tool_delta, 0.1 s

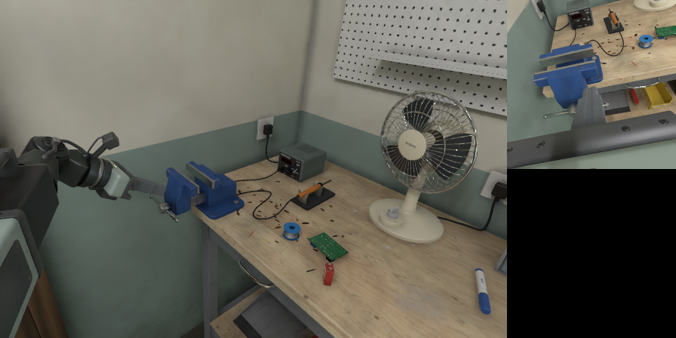R -210 404 642, 60 56 57, 69 0 -73, 0. Camera 550, 3 46 89, 100 -6 0

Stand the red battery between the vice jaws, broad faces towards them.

R503521512495498504512
